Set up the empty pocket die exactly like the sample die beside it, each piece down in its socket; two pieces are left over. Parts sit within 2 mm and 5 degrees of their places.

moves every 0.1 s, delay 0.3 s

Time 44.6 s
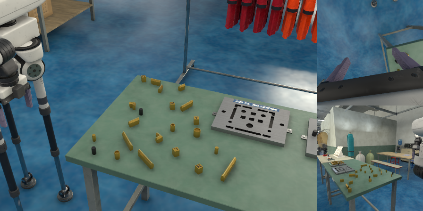C536 R382682484501600500540500592110e302654518

hold
R500498500
R500492500e500492500
R500484500e500483500
R500477500e500477500
R500473500e501476500
R500474500e501477500
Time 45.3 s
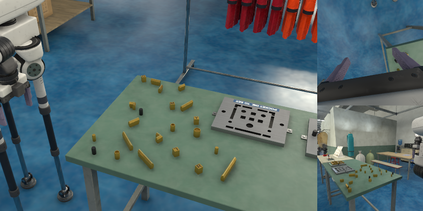C536 R382678484501600500540500592110e302650518

R500478500e500479500
R500480500e500480500
R500481500e500480500
R500480500e500480500
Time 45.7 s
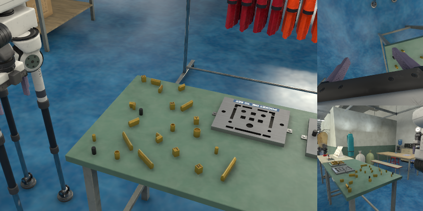C536 R382668484501600500540500592110e303640518

R500482500e499481500
R500487500e498483500
hold
hold
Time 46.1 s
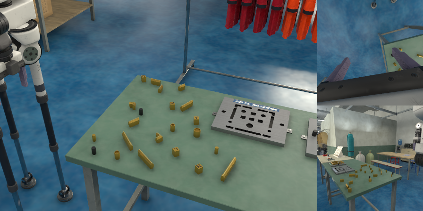C536 R382659484501600500540500592110e303632518

hold
hold
hold
hold
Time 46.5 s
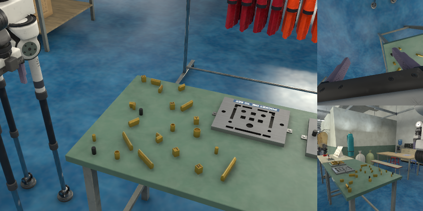C536 R382658484501600500540500592110e302630518

hold
B500502499
B500504498
B500505497
B500506497
B500507496
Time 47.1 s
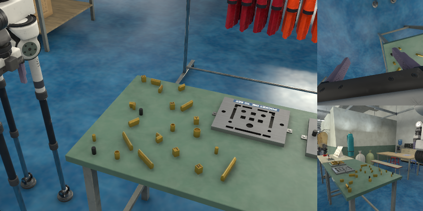C536 R382658485501600500540500591110e302630519

B500509495
B500510494
B500511493
B500513493
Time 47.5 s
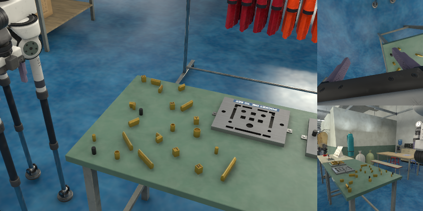C536 R382658487501600500542500591110e302630521

B500514492
B500515492
B500516491
B500518490
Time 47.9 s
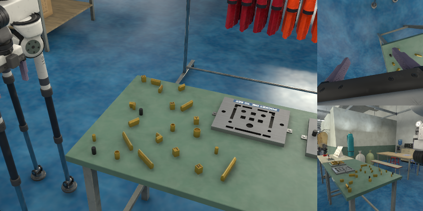C536 R381658490501600500544500590110e303630526

B500519489
B500520489
B500521488
B500523487
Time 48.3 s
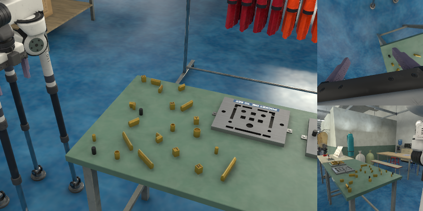C536 R381658495501600500546500589110e304630533

B501524486
B501525486
B500526485
B500527485
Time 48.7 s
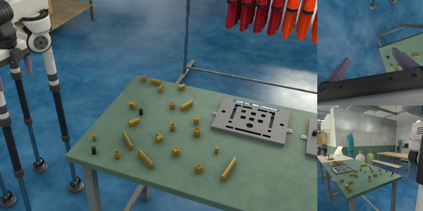C536 R381658501501600500549500587110e305630542

B500528484
B500529484
B500531483
B501532482
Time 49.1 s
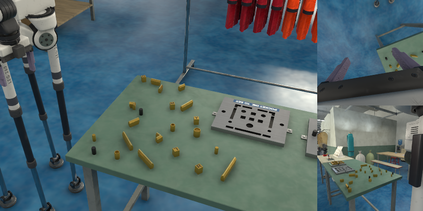C536 R381658508501600500553500585110e307630553

B501533481
B500533481
B500534481
B501535480
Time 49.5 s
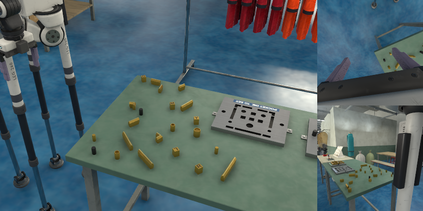C536 R382658516501600500558500582110e311630565

B501536480
B500537479
B500538479
B501539478
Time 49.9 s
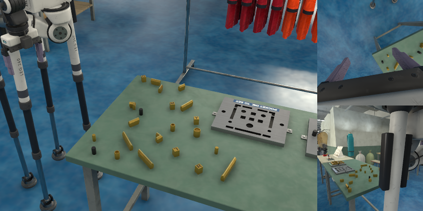C536 R383658526501600500563500578110e315630578

B501540478
B501540477
B501541477
B501542476
